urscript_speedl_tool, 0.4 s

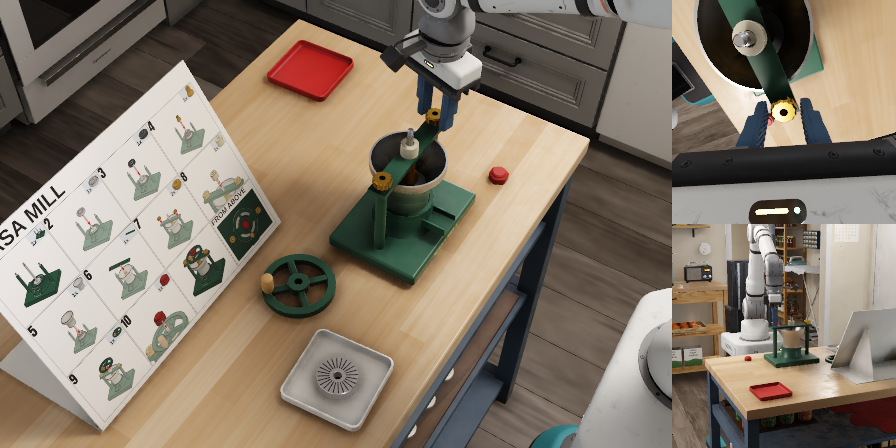R 141 939 992, -1 100 0, -64 0 77, 35. Base. Camera 1116, 0 77 64, 100 0 0

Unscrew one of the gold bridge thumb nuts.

speedl(in_tool([0.001, -0.001, 0.001, 0.00, 0.00, 0.02]), a=5)
rq_move(223)
set_base([0.000, 0.000, 0.000])
